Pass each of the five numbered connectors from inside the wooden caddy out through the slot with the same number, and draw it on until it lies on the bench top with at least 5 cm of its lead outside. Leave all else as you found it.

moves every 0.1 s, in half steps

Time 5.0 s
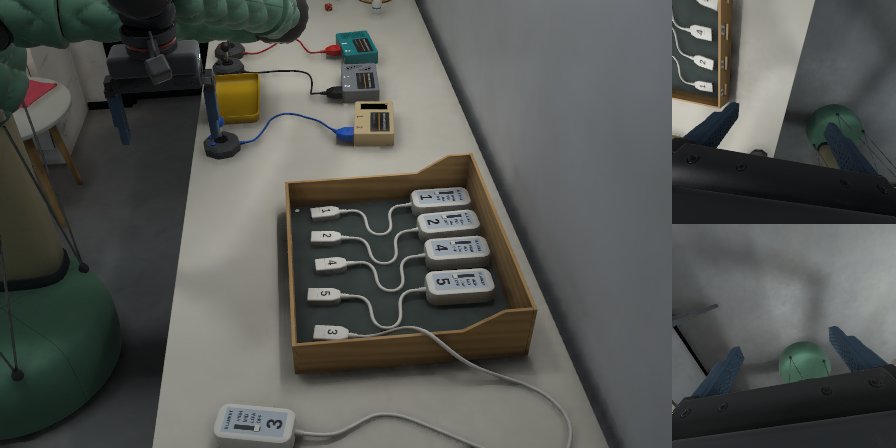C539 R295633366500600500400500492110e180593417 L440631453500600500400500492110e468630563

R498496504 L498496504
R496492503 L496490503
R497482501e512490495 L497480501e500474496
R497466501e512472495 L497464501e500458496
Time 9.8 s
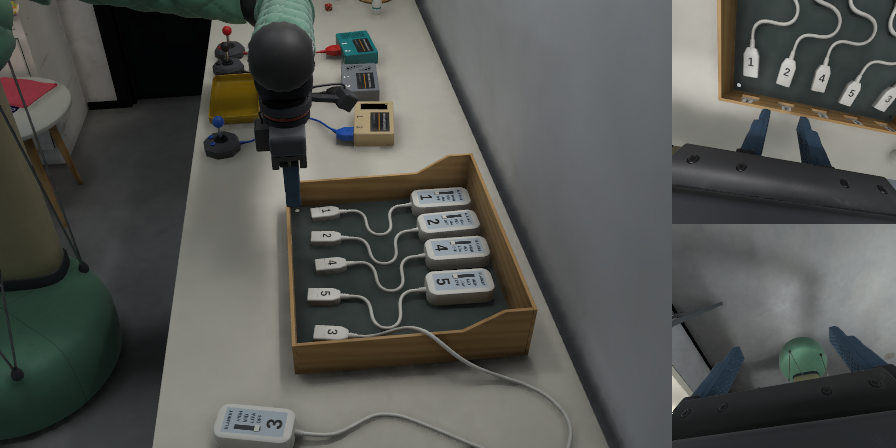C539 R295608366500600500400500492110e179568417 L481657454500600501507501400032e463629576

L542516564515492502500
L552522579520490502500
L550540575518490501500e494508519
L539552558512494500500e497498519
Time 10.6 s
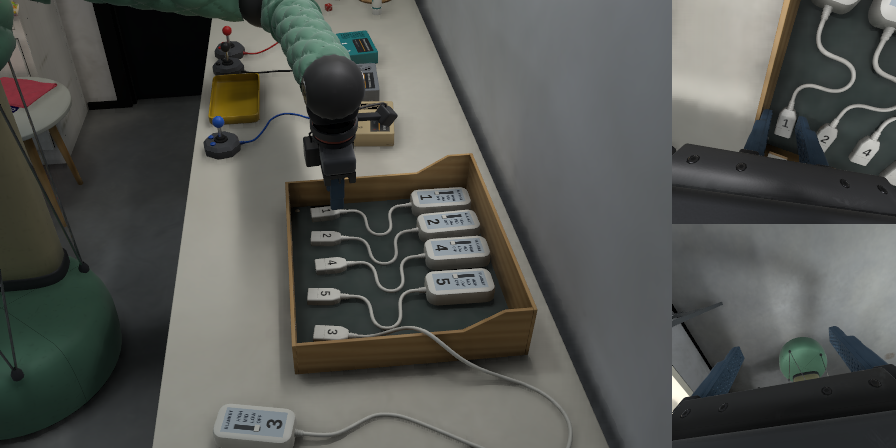C539 R295608366500600500400500492110e179568417 L495673472498599516515516402031e461631585

hold
hold
L499508502494502499500
L500522500490502497500
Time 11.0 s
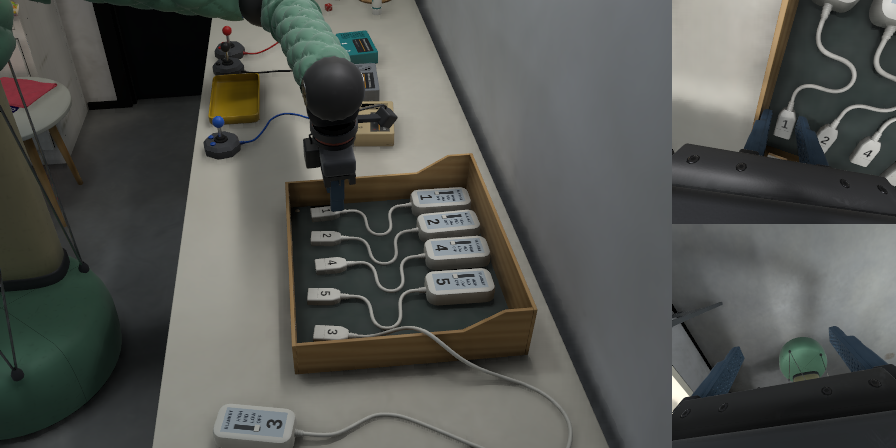C539 R295608366500600500400500492110e180568417 L495674472498599514515514402031e460632586

L498528499489502499500
L498526499489502499500
L497524501493502501480
L499520502496500500500
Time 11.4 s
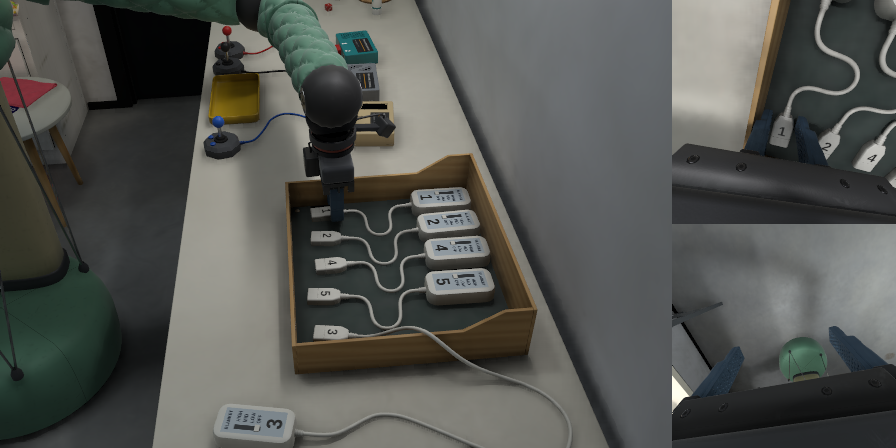C539 R295608366500600500400500492110e179568417 L495680471499600508513508401031e459636588

hold
L496494503
L496490503
L496474500
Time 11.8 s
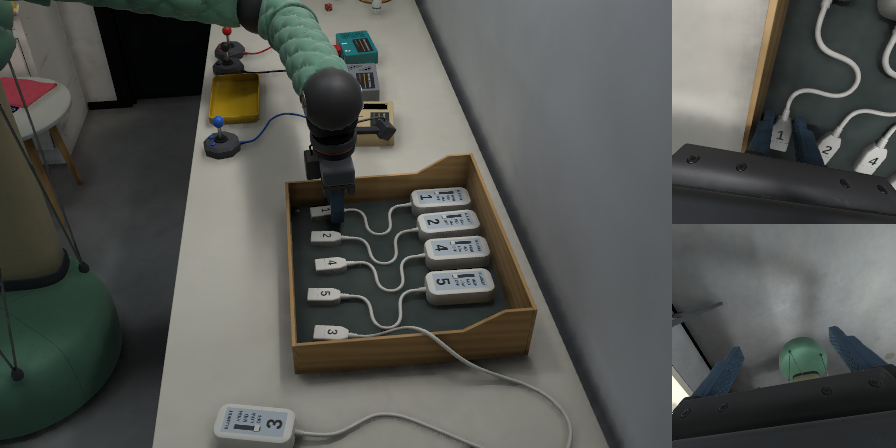C539 R295608366500600500400500492110e179568417 L495680471499600507514507401025e458636589

L492454498500502500500
L480428496500504500500e511476483
L465414492500506500500e512474482
L441420490e514462487
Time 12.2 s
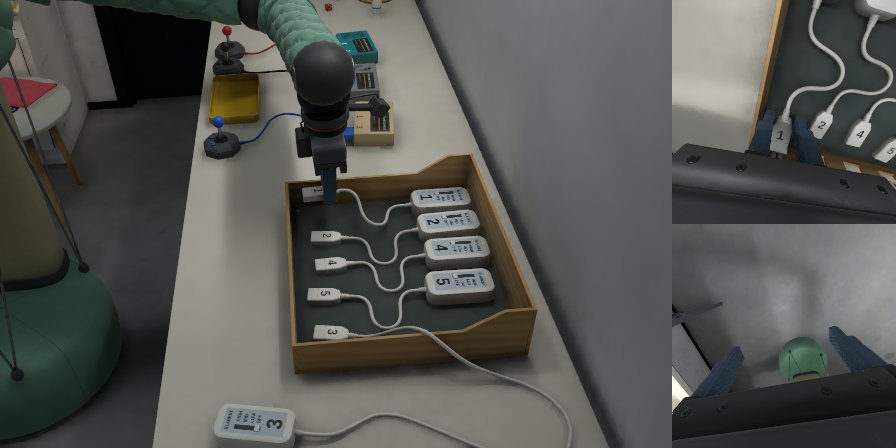C539 R295608366500600500400500492110e179568417 L491667470500600507511507401025e459634587

L419438490500504500500e515456490
L418456491502504501500e512466491
L436470492501504503500e509480487
L472484496
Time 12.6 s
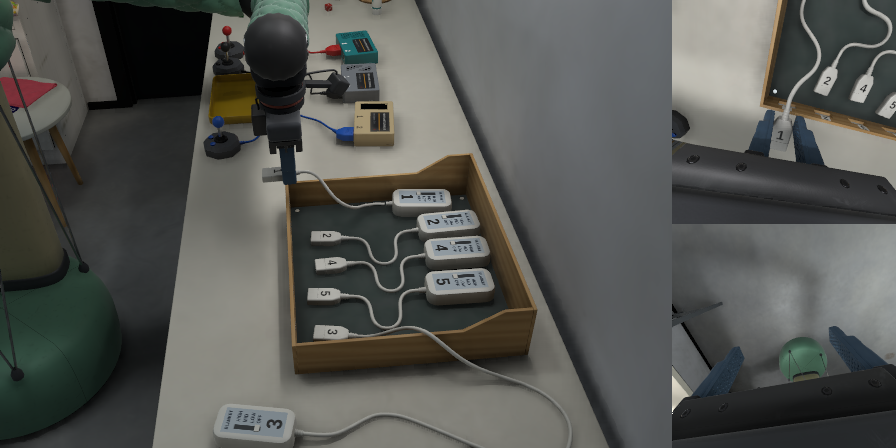C539 R295608366500600500400500492110e179568417 L477658468500600507509507401025e461629587

L508496502
L548510508500500500500
L572522510
L566544509
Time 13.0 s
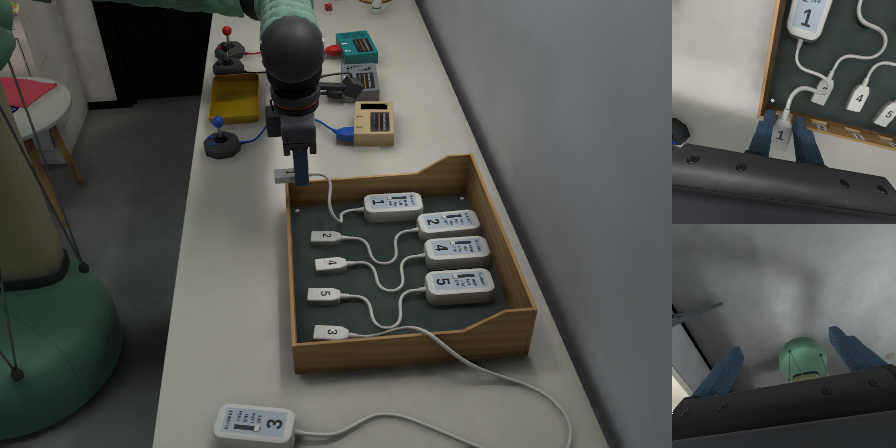C539 R295608366500600500400500492110e180568417 L485660469499600507508507401025e461629587

L543560505e504490493
L519560503e503490499
L502548501
L495524502
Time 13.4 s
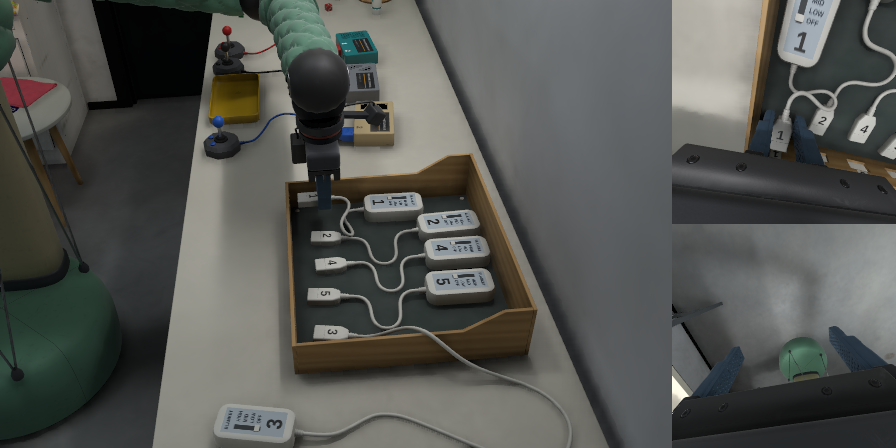C539 R295608366500600500400500492110e179568417 L490673469499600507508507401025e460630588

hold
hold
hold
L488502500
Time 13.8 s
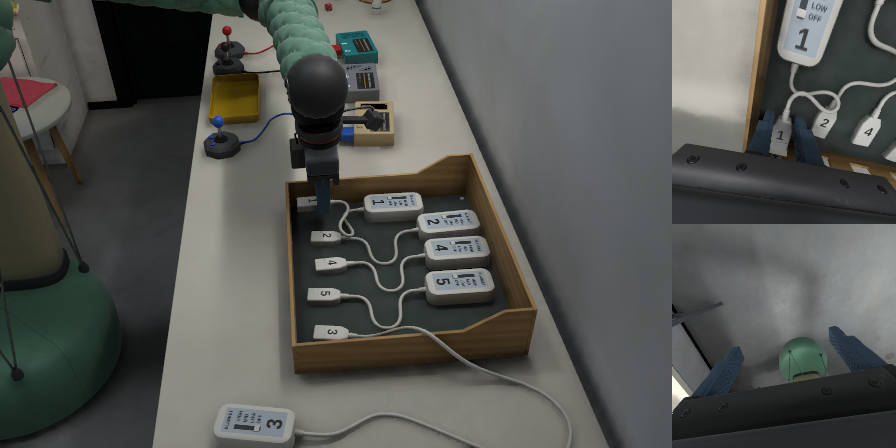C539 R295608366500600500400500492110e179568417 L490674469500600507508507401025e460630588

L478508499
L467508498
L458502497
L458498497
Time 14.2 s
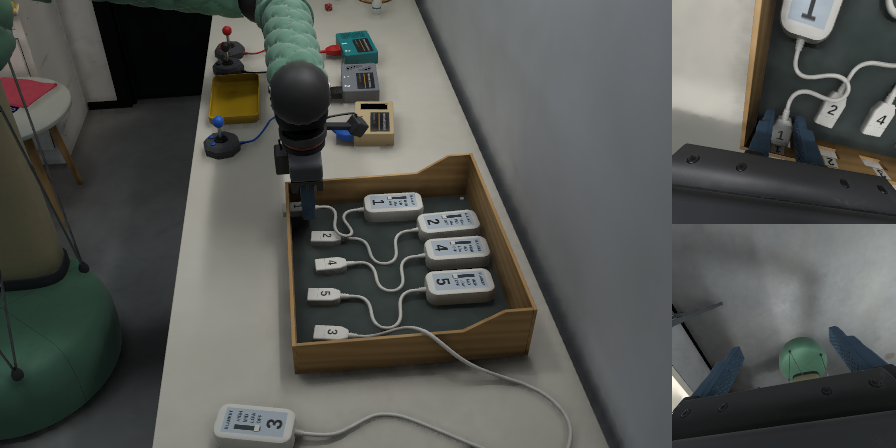C539 R295608366500600500400500492110e179568417 L483676468500600507508507401025e460631589

L466498500500500500510
L481498501
L492498502
hold
